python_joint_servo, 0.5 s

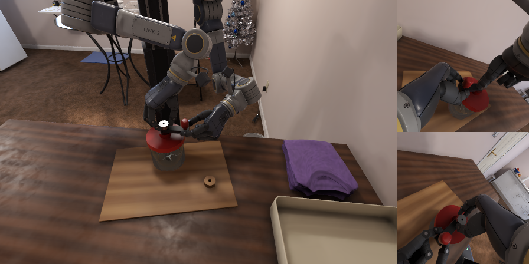R joints -1 105 -110 60 90 -109 139, 546 -77 174, 0 0 -100, 10 -100 0, 22, tips 15 28 124, 24 64 125, 6 66 125, -10 43 56, -22 41 51. L joints 8 37 -14 73 71 -72 13, 564 -20 151, -30 -86 -41, -94 33 0, 7, tips 16 -32 124, 15 -62 125, 6 -45 63, -10 -43 56, -22 -42 51. Torso joints 596. Base. Camera 1004 -111 556, -70 21 -68, 29 96 0
right.servo_j([-0.021, 1.830, -1.926, 1.048, 1.563, -1.906, 2.427])
right.gripper.move(0.022)
right.move_thumb(0.015, 0.028, 0.124)
right.move_index(0.024, 0.064, 0.125)
right.move_middle(0.006, 0.066, 0.125)
right.move_ring(-0.010, 0.043, 0.056)
right.move_little(-0.022, 0.041, 0.051)
left.servo_j([0.136, 0.646, -0.251, 1.282, 1.241, -1.264, 0.230])
left.gripper.move(0.007)
left.move_thumb(0.016, -0.032, 0.124)
left.move_index(0.015, -0.062, 0.125)
left.move_middle(0.006, -0.045, 0.063)
left.move_ring(-0.010, -0.043, 0.056)
left.move_little(-0.022, -0.042, 0.051)
torso.move(0.596)
base.move(0.000, 0.000, 0.000)

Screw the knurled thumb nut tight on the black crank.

right.servo_j([0.012, 1.845, -1.917, 1.126, 1.525, -1.863, 2.361])
right.gripper.move(0.024)
right.move_thumb(0.015, 0.026, 0.124)
right.move_index(0.024, 0.066, 0.125)
right.move_middle(0.006, 0.068, 0.125)
right.move_little(-0.021, 0.041, 0.051)
left.servo_j([0.137, 0.648, -0.250, 1.281, 1.241, -1.264, 0.229])
left.gripper.move(0.000)
left.move_thumb(0.020, -0.069, 0.106)
left.move_index(0.024, -0.022, 0.101)
left.move_ring(-0.011, -0.043, 0.056)
